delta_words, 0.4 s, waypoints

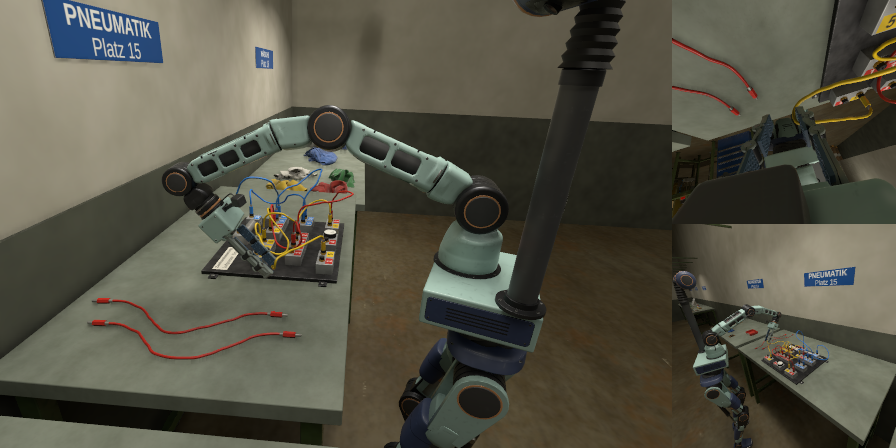R -156 448 817, 65 76 3, 5 -8 100, 43. Base. Camera 1445, 2 38 93, 100 -4 0

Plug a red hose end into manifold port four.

R left 12 up 13 away 3 tipaway 0 close 11 B500500500
